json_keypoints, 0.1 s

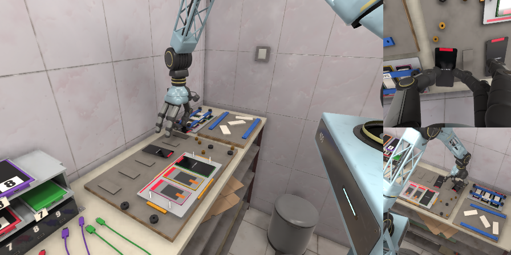R 646 -299 83, 0 0 -100, 34 94 0, 26, tips 0 -26 175, 30 97 175, 0 22 177, -30 97 175. Camera 309 418 447, 33 -84 -43, -93 -37 1
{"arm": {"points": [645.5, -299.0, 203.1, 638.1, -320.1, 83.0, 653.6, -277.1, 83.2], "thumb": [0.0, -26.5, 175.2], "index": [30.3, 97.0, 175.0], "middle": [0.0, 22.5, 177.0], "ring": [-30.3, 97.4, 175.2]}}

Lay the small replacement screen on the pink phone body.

{"arm": {"points": [633.9, -265.9, 211.9, 623.9, -277.1, 91.9, 643.2, -252.8, 92.0], "thumb": [0.0, -20.5, 173.2], "index": [30.3, 94.3, 176.5], "middle": [0.0, 13.5, 173.8], "ring": [-30.3, 94.4, 176.2]}}
